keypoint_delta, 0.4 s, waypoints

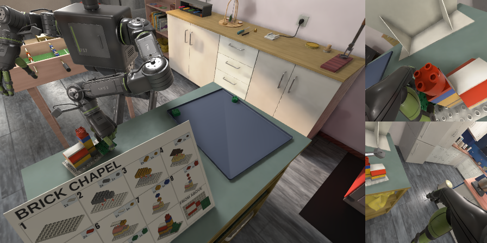R -595 401 626, 0 100 0, -22 1 -98, 96, tips 15 -12 123, 21 106 124, 4 106 125, -13 107 122, -28 104 102. L -299 595 493, -4 100 -5, -79 -1 62, 36, tips 15 -12 112, 15 -81 112, 6 -44 64, -10 -43 57, -22 -42 51. Base. Camera 626, 1 69 73, 100 -1 0

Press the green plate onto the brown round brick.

R501499501499501500499500500 L500486501496500504504500498t500503504i500498504m500500501r500500501l500500500 B500500500
